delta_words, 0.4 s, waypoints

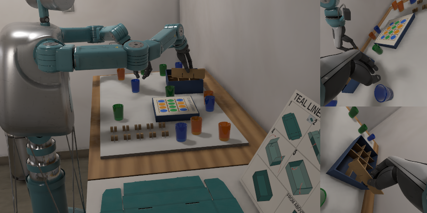R 111 487 1814, 28 96 -6, 23 -1 97, 0, tips 16 39 124, 22 52 125, 4 53 125. L -105 513 1826, 0 100 0, -95 0 30, 14, tips 15 -32 124, 21 -61 126, 4 -61 125. Base. Camera 613, -1 34 94, 100 3 0

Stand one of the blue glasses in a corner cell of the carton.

R near 1 tipaway 0t502510497i499492497m500497499 L near 1 tipaway 0 open 1t500500500i500500500m500500500 B500500542
